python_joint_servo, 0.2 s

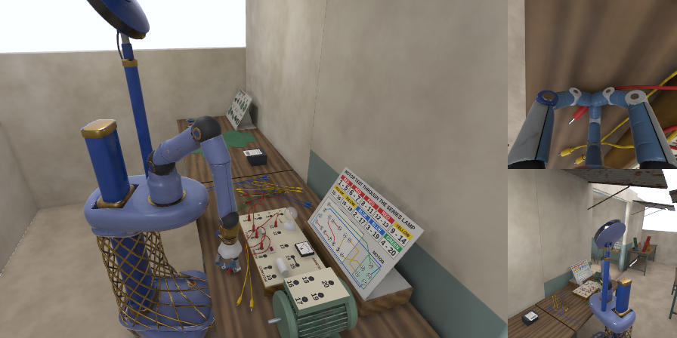R joints 33 48 -4 122 15 11 -58, 357 -217 3, 0 0 -100, 99 14 0, 0, tips 0 -7 132, 6 2 131, -4 7 132. Torso joints 584. Base. Camera 472 -1036 909, -3 88 -48, 100 3 1
arm.servo_j([0.568, 0.830, -0.070, 2.125, 0.261, 0.200, -1.016])
arm.gripper.move(0.000)
arm.move_thumb(0.000, -0.007, 0.132)
arm.move_index(0.006, 0.002, 0.131)
arm.move_middle(-0.004, 0.007, 0.132)
torso.move(0.584)
base.move(0.000, 0.000, 0.000)

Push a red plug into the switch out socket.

arm.servo_j([0.572, 0.836, -0.067, 2.122, 0.256, 0.196, -1.022])
arm.gripper.move(0.003)
arm.move_thumb(0.000, -0.014, 0.132)
arm.move_index(0.011, 0.006, 0.130)
arm.move_middle(-0.010, 0.007, 0.130)
